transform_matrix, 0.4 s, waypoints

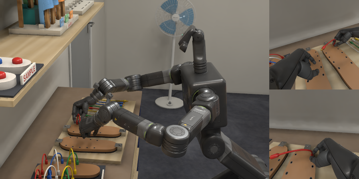R 641 21 56, 17 57 -80, 96 -28 0, 0, tips 17 38 124, 17 58 126, 7 45 63, -10 43 56, -22 42 51. L 567 205 86, -7 -46 -88, -99 15 0, 10, tips 15 -29 125, 15 -64 126, 6 -44 75, -10 -41 66, -22 -39 59. Base. Camera 469 1746 911, -6 -93 -37, -100 5 3
right matrix: 0.226 0.959 0.173 0.641 0.769 -0.285 0.572 0.021 0.598 0.004 -0.802 0.056; gripper: 0.000; thumb: 0.017 0.038 0.124; index: 0.017 0.058 0.126; middle: 0.007 0.045 0.063; ring: -0.010 0.043 0.056; little: -0.022 0.042 0.051
left matrix: -0.134 -0.988 -0.073 0.567 -0.874 0.152 -0.462 0.205 0.468 0.002 -0.884 0.086; gripper: 0.010; thumb: 0.015 -0.029 0.125; index: 0.015 -0.064 0.126; middle: 0.006 -0.044 0.075; ring: -0.010 -0.041 0.066; little: -0.022 -0.039 0.059
base: 0.000 0.000 0.000

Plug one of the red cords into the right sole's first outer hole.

right matrix: 0.231 0.959 0.164 0.642 0.774 -0.284 0.567 0.022 0.590 -0.004 -0.807 0.053; thumb: 0.018 0.067 0.110; index: 0.022 0.027 0.110
left matrix: -0.134 -0.988 -0.072 0.568 -0.874 0.152 -0.462 0.205 0.467 0.001 -0.884 0.086; middle: 0.006 -0.043 0.074; little: -0.021 -0.040 0.060
